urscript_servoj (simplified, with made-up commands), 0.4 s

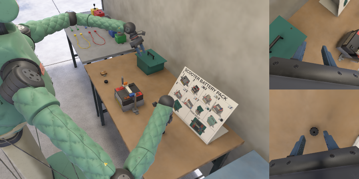R joints 42 59 -55 107 -114 89 -75, 704 -390 58, 0 0 -100, 90 43 0, 54. L joints 77 50 -82 100 -92 57 -12, 857 174 234, 27 -47 -84, -87 -50 1, 46. Torso joints 808. Base. Camera 223 -990 1018, 33 68 -66, 90 -44 -1
right: servoj([0.7387, 1.0246, -0.9578, 1.8592, -1.9924, 1.5467, -1.3046])
right: rq_move(130)
left: servoj([1.3393, 0.8658, -1.4292, 1.7436, -1.6083, 0.9907, -0.2161])
left: rq_move(149)
set_torso([0.808])
set_base([0.000, 0.000, 0.0000])

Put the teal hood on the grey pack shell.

right: servoj([0.7382, 1.0254, -0.9576, 1.8604, -1.9924, 1.5461, -1.3041])
left: servoj([1.2910, 0.7913, -1.3509, 1.4216, -1.3233, 1.1234, -0.8576])
set_base([0.000, 0.000, -0.0002])
